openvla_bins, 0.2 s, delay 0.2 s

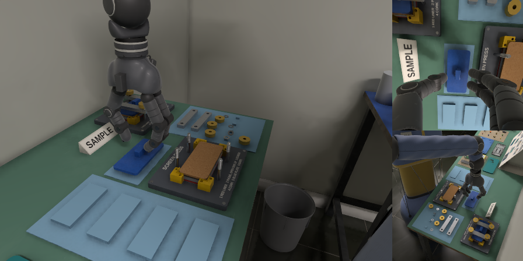R -126 13 559, -4 87 49, 93 21 -29, 45, tips 0 -34 177, 15 33 178, -15 33 178. Camera 1157, 4 -87 -50

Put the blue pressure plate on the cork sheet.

128 131 129 128 128 128 65 128 133 129 128 123 129 128 125 129
